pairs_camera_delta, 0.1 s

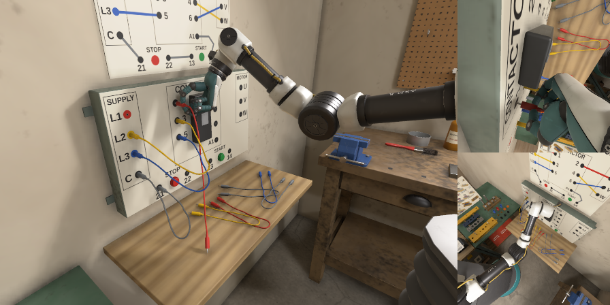R -142 -136 725, -88 41 -25, 22 81 54, 1, tips 16 35 106, 19 56 108, 7 45 63, -10 43 56, -22 42 51. Base. Camera 549, -2 -91 -41

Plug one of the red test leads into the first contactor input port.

position x=-5 y=-2 z=+5 rotation rx=+0.1 ry=+0.0 rz=+0.1 grip=-1 thumb thumb_x=+3 thumb_y=+14 thumb_z=-8 index index_x=+3 index_y=-16 index_z=-10 middle middle_x=+0 middle_y=-1 middle_z=+1 ring ring_x=+0 ring_y=-1 ring_z=+0 little little_x=+0 little_y=+0 little_z=+0 | base forward=+0 left=+0 turn_left=+0.0
